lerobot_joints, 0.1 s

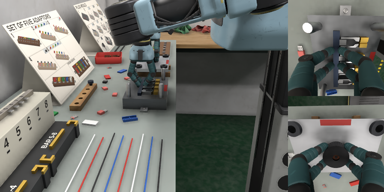R joints 73 98 -92 129 80 -74 -57, 322 -381 69, -1 1 -100, 2 100 0, 31, tips 19 -23 130, 19 24 131, -19 24 130, -19 -24 130. L joints 74 -4 -95 89 74 -86 93, 341 -118 51, 0 0 -100, -100 1 0, 5, tips 19 11 130, 19 -10 130, -19 -10 130, -19 11 130. Torso joints 739. Base. Camera 239 819 392, 10 -92 -39, -100 -10 -2
{"right_j1.pos": 73.2, "right_j2.pos": 98.3, "right_j3.pos": -91.9, "right_j4.pos": 129.4, "right_j5.pos": 80.0, "right_j6.pos": -74.3, "right_j7.pos": -56.6, "right_grip.pos": 27, "right_thumb_x.pos": 19.4, "right_thumb_y.pos": -23.2, "right_thumb_z.pos": 129.9, "right_index_x.pos": 18.6, "right_index_y.pos": 23.6, "right_index_z.pos": 130.5, "right_middle_x.pos": -18.6, "right_middle_y.pos": 23.9, "right_middle_z.pos": 130.4, "right_ring_x.pos": -18.6, "right_ring_y.pos": -24.2, "right_ring_z.pos": 130.5, "left_j1.pos": 74.3, "left_j2.pos": -4.0, "left_j3.pos": -94.7, "left_j4.pos": 88.6, "left_j5.pos": 74.1, "left_j6.pos": -86.1, "left_j7.pos": 93.4, "left_grip.pos": 5, "left_thumb_x.pos": 18.7, "left_thumb_y.pos": 10.8, "left_thumb_z.pos": 130.3, "left_index_x.pos": 18.6, "left_index_y.pos": -10.4, "left_index_z.pos": 130.1, "left_middle_x.pos": -18.6, "left_middle_y.pos": -10.4, "left_middle_z.pos": 130.1, "left_ring_x.pos": -18.6, "left_ring_y.pos": 10.7, "left_ring_z.pos": 130.2, "t1.pos": 738.6, "forward.pos": 0.0, "left.pos": 0.0, "turn_left.pos": 0.0}

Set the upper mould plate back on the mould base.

{"right_j1.pos": 73.5, "right_j2.pos": 98.6, "right_j3.pos": -91.5, "right_j4.pos": 129.8, "right_j5.pos": 80.4, "right_j6.pos": -74.9, "right_j7.pos": -56.6, "right_grip.pos": 14, "right_thumb_x.pos": 18.7, "right_thumb_y.pos": 3.1, "right_thumb_z.pos": 118.4, "right_index_x.pos": 18.6, "right_index_y.pos": -15.4, "right_index_z.pos": 108.8, "right_middle_x.pos": -18.6, "right_middle_y.pos": -15.9, "right_middle_z.pos": 108.6, "right_ring_x.pos": -18.6, "right_ring_y.pos": 15.7, "right_ring_z.pos": 108.6, "left_j1.pos": 74.2, "left_j2.pos": -4.0, "left_j3.pos": -94.9, "left_j4.pos": 88.7, "left_j5.pos": 74.0, "left_j6.pos": -86.0, "left_j7.pos": 93.6, "left_grip.pos": 0, "left_thumb_x.pos": 19.7, "left_thumb_y.pos": 10.9, "left_thumb_z.pos": 130.3, "left_index_x.pos": 18.6, "left_index_y.pos": -11.4, "left_index_z.pos": 130.1, "left_middle_x.pos": -18.6, "left_middle_y.pos": -11.4, "left_middle_z.pos": 130.1, "left_ring_x.pos": -18.6, "left_ring_y.pos": 9.7, "left_ring_z.pos": 130.2, "t1.pos": 739.2, "forward.pos": 0.0, "left.pos": -0.1, "turn_left.pos": 0.0}
